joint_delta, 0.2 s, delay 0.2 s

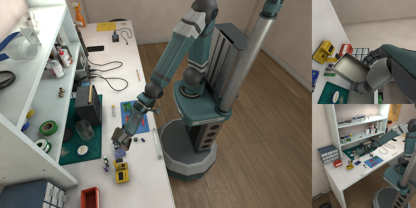R joints -35 -1 136 -17 -48, 476 274 189, 68 -7 -73, 30 94 18, 55, tips 15 11 124, 21 80 125, 4 81 125. Torso joints 484. Camera 399 654 804, -13 -64 -76, -98 20 0

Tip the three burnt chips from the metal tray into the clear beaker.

R432548417646810486t501519498i501489499m500493499
